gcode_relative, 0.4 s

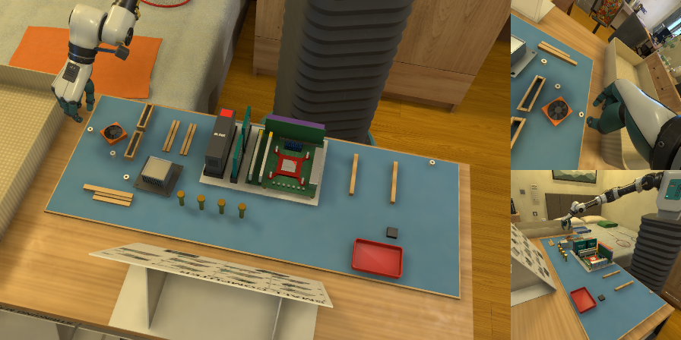R 331 -745 84, 0 1 -100, 82 -57 -1, 13, tips 15 27 125, 15 67 125, 7 44 75, -10 40 66, -21 39 60. Base. Camera 1215 -494 1113, -54 11 -83, 14 99 5

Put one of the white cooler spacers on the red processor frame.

G91 G1 X2.8 Y1.1 Z-26.4 A-0.1 B-0.5 C0.5 S13.6
